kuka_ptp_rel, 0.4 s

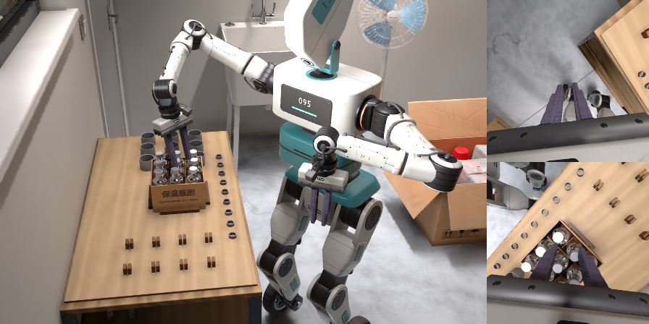R joints -40 125 33 106 122 -72 -56, 411 -312 202, -8 13 -99, 100 -5 -9, 46. L joints 90 60 -79 125 97 -99 86, 363 238 206, 0 0 -100, 36 -93 0, 20. Torso joints 347. Base. Camera 1409 944 1145, -62 -59 -51, -69 72 0

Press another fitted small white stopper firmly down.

R: PTP_REL {A1 1.16, A2 1.29, A3 -2.54, A4 -1.39, A5 0.71, A6 1.54, A7 14.43}
